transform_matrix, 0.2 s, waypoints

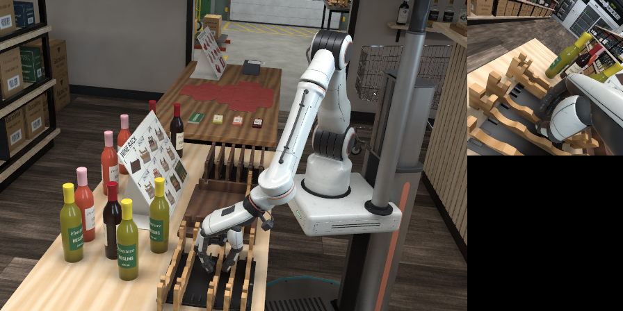R 483 307 63, 2 -1 -100, 96 -29 2, 20, tips 21 46 177, 33 87 178, 9 87 178, -14 57 93, -30 55 84. Base. Camera 709 1402 897, -20 -89 -41, -98 19 6
matrix: 0.294 0.956 0.016 0.483 0.956 -0.294 -0.009 0.307 -0.004 0.017 -1.000 0.063; gripper: 0.020; thumb: 0.021 0.046 0.177; index: 0.033 0.087 0.178; middle: 0.009 0.087 0.178; ring: -0.014 0.057 0.093; little: -0.030 0.055 0.084
base: 0.000 0.000 0.000

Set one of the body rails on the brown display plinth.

matrix: 0.294 0.956 0.018 0.483 0.956 -0.294 -0.007 0.307 -0.001 0.019 -1.000 0.048; thumb: 0.021 0.046 0.176; middle: 0.009 0.088 0.177; ring: -0.014 0.057 0.094
